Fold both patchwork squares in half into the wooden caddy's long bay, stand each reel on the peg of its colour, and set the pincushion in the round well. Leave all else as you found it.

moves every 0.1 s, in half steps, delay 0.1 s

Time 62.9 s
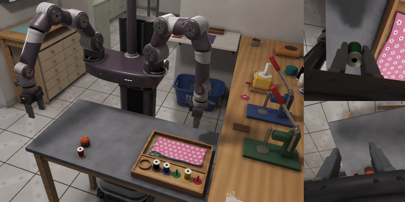C535 R366696496501600500534500594060e390587535 L564713502500600500464500407029e550592517

L460472410
L458492402
L456500401
L455500403
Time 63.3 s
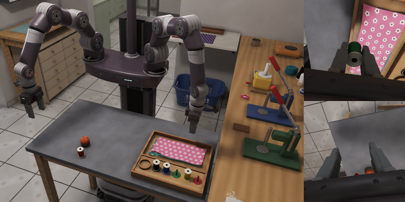C535 R366696496500600500534500594060e390587535 L555709482500600501464501407029e540588509

L455500403
L455500403
L455500403
L454500400
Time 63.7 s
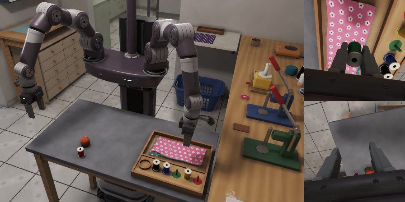C535 R366696496500600500534500594060e390587535 L546709461500600501464501407029e533593498

L454500400
L456500406
L462500420
L471500438
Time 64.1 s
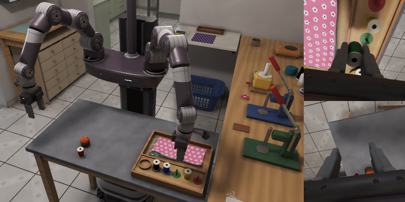C535 R366696496500600500534500594060e390587535 L536709440500600501464501407029e526601487

L484498465
hold
hold
hold
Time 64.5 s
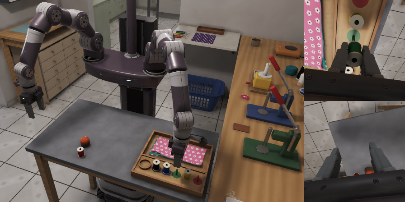C535 R366696496501600500534500594060e390587535 L533709433500600500464500407029e524606484

L500518504
L500536504
L500538504
L499532502
